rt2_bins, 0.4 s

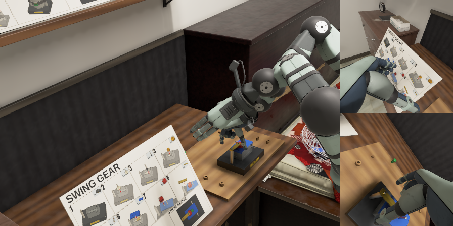R 488 -24 110, -3 1 -100, 100 -6 -3, 54, tips 13 -8 104, 12 80 105, 5 37 62, -8 34 56. L 455 236 342, 65 -37 -66, -30 -93 23, 81, tips 13 10 103, 18 -89 104, 3 -89 105, -11 -90 102. Base. Camera 17 1098 882, 48 -74 -47, -86 -51 -7

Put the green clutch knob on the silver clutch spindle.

0 172 134 149 97 126 198 165 128 139 128 128 117 128 128 128 128 128 128 128 128 128 128 128 128 128 0 128 128 128 128 128 128 128 128 128 128 128 128 128 128 128
